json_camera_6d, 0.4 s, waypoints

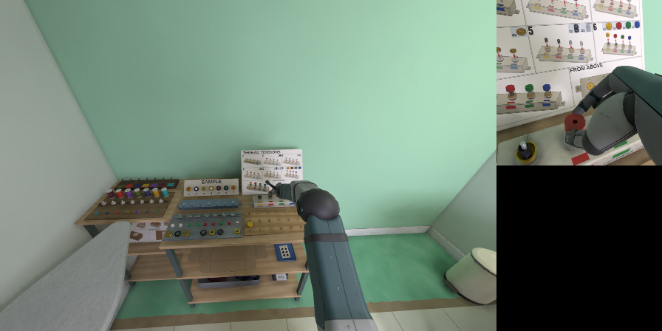R 138 165 1015, -47 49 73, 62 -41 67, 9, tips 10 31 124, 16 65 125, 6 44 63. Camera 764, 0 -85 -52
{"arm": {"position": [0.138, 0.165, 1.015], "rotation": [-0.629, -0.771, 0.104, 0.616, -0.412, 0.671], "gripper": 0.009, "thumb": [0.010, 0.031, 0.124], "index": [0.016, 0.065, 0.125], "middle": [0.006, 0.044, 0.063]}}

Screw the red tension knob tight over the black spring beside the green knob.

{"arm": {"position": [0.139, 0.165, 1.015], "rotation": [-0.625, -0.774, 0.101, 0.619, -0.413, 0.668], "gripper": 0.000, "thumb": [0.014, 0.041, 0.122], "index": [0.017, 0.055, 0.123], "middle": [0.006, 0.045, 0.063]}}
